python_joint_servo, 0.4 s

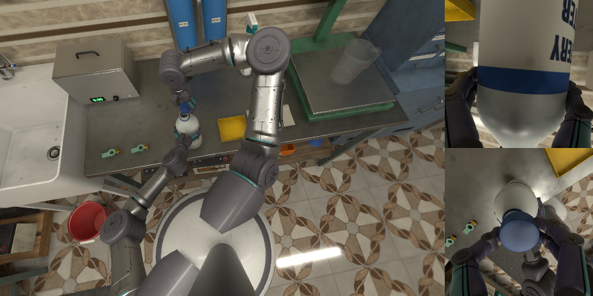R joints 149 53 28 111 -64 -72 -159, 308 -266 248, 1 -2 -100, -97 -26 -1, 27, tips 0 -20 95, 8 18 97, -8 18 96. L joints 58 -12 85 76 9 34 148, 305 -247 129, 42 -80 -42, 89 46 0, 78, tips 0 49 96, 8 -40 97, -8 -41 97. Torso joints 375. Camera 12 -45 788, 21 -30 -93, -82 -57 0
right.servo_j([2.607, 0.925, 0.483, 1.943, -1.117, -1.254, -2.781])
right.gripper.move(0.027)
right.move_thumb(0.000, -0.020, 0.095)
right.move_index(0.008, 0.018, 0.097)
right.move_middle(-0.008, 0.018, 0.096)
left.servo_j([1.016, -0.205, 1.486, 1.333, 0.150, 0.590, 2.588])
left.gripper.move(0.078)
left.move_thumb(0.000, 0.049, 0.096)
left.move_index(0.008, -0.040, 0.097)
left.move_middle(-0.008, -0.041, 0.097)
torso.move(0.375)

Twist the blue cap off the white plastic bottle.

right.servo_j([2.883, 1.066, 0.202, 2.048, -1.269, -1.256, -2.157])
right.gripper.move(0.012)
right.move_thumb(0.000, 0.013, 0.075)
right.move_index(0.008, -0.010, 0.083)
right.move_middle(-0.008, -0.009, 0.083)
left.servo_j([1.015, -0.206, 1.486, 1.330, 0.149, 0.589, 2.588])
left.gripper.move(0.083)
left.move_thumb(0.000, 0.052, 0.096)
left.move_index(0.008, -0.044, 0.097)
left.move_middle(-0.008, -0.044, 0.097)
